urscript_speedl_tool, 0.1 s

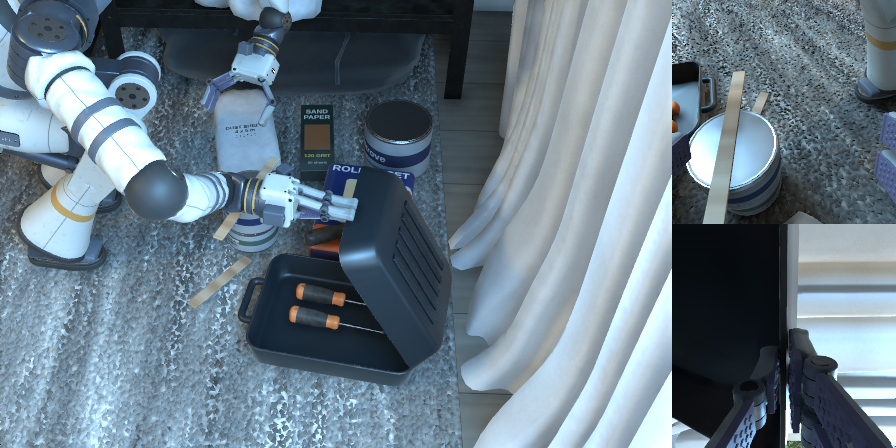R 23 1116 1076, 98 3 -20, 3 -100 -1, 6. L -206 1220 1450, -37 50 -79, -90 3 44, 120. Camera 1471, 0 73 68, 100 -1 0

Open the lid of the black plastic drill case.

speedl(in_tool([0.000, 0.082, 0.183, 0.30, -0.03, -0.03]), a=5) # right
rq_move(255) # right
speedl(in_tool([0.000, 0.000, 0.000, 0.00, 0.00, 0.00]), a=5) # left
rq_move(0) # left
